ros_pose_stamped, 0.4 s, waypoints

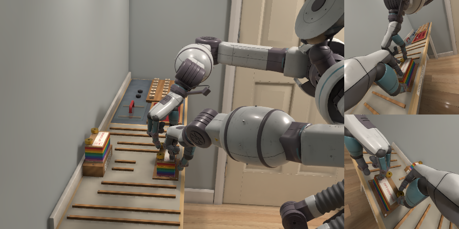R 694 140 78, -1 4 -100, 82 57 1, 8, tips 19 37 154, 27 77 155, 9 55 87. L 641 251 69, 13 -26 -96, -56 78 -29, 16, tips 22 -32 153, 23 -84 155, 9 -54 93. Base. Camera 617 1489 681, 3 -94 -35, -100 -5 4
right_pose: {position: {x: 0.6942, y: 0.1396, z: 0.0785}, orientation: {x: -0.463, y: -0.886, z: -0.015, w: 0.012}}
right_gripper: {position: 0.0084}
right_thumb: {thumb_x: 0.0188, thumb_y: 0.0373, thumb_z: 0.1537}
right_index: {index_x: 0.0272, index_y: 0.0768, index_z: 0.1551}
right_middle: {middle_x: 0.0087, middle_y: 0.0554, middle_z: 0.0868}
left_pose: {position: {x: 0.6408, y: 0.2510, z: 0.0685}, orientation: {x: -0.301, y: 0.942, z: -0.144, w: 0.024}}
left_gripper: {position: 0.0164}
left_thumb: {thumb_x: 0.0216, thumb_y: -0.0321, thumb_z: 0.1529}
left_index: {index_x: 0.0226, index_y: -0.0836, index_z: 0.1550}
left_middle: {middle_x: 0.0086, middle_y: -0.0541, middle_z: 0.0932}
base: {forward: 0.0000, left: 0.0000, turn_left: 0.000}

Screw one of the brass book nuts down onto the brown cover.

right_pose: {position: {x: 0.6947, y: 0.1392, z: 0.0780}, orientation: {x: -0.464, y: -0.886, z: -0.014, w: 0.012}}
right_gripper: {position: 0.0132}
right_thumb: {thumb_x: 0.0246, thumb_y: 0.0333, thumb_z: 0.1528}
right_index: {index_x: 0.0230, index_y: 0.0812, index_z: 0.1543}
right_middle: {middle_x: 0.0087, middle_y: 0.0553, middle_z: 0.0869}
left_pose: {position: {x: 0.6409, y: 0.2512, z: 0.0648}, orientation: {x: -0.302, y: 0.943, z: -0.139, w: 0.023}}
left_thumb: {thumb_x: 0.0217, thumb_y: -0.0319, thumb_z: 0.1530}
left_index: {index_x: 0.0226, index_y: -0.0836, index_z: 0.1540}
left_middle: {middle_x: 0.0079, middle_y: -0.0540, middle_z: 0.0927}
